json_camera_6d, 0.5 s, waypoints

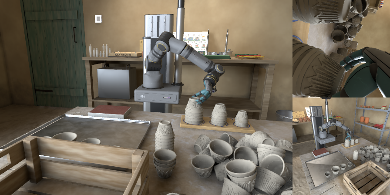R 239 11 970, -81 59 4, 13 25 -96, 68, tips 11 -1 104, 17 81 105, 3 78 105. Base. Camera 379, 0 -97 -25
{"arm": {"position": [0.239, 0.011, 0.970], "rotation": [0.576, 0.770, 0.275, 0.128, 0.248, -0.960], "gripper": 0.068, "thumb": [0.011, -0.001, 0.104], "index": [0.017, 0.081, 0.105], "middle": [0.003, 0.078, 0.105]}, "base": [0.000, 0.000, 0.000]}

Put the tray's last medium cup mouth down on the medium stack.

{"arm": {"position": [0.147, -0.045, 0.907], "rotation": [0.852, 0.488, -0.192, -0.335, 0.227, -0.914], "gripper": 0.077, "thumb": [0.012, -0.005, 0.104], "index": [0.018, 0.084, 0.105], "middle": [0.004, 0.085, 0.105]}, "base": [0.000, 0.000, 0.000]}
